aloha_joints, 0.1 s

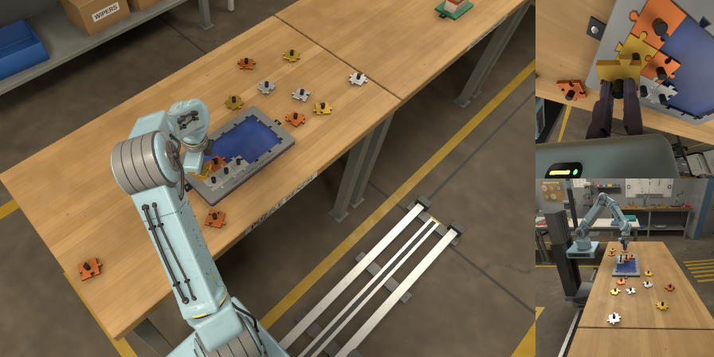R joints 11 38 -29 99 7 59 73, 507 -271 89, -2 0 -100, 66 -75 -1, 13. Torso joints 504. Base. Camera -115 69 1060, 39 -38 -84, -69 -72 1
[0.195, 0.666, -0.515, 1.719, 0.120, 1.026, 1.272, 0.18, 0.504, 0.000, 0.000, 0.000]

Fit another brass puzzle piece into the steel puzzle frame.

[0.238, 0.730, -0.572, 1.620, 0.160, 1.093, 1.385, 0.00, 0.504, 0.000, 0.000, 0.000]
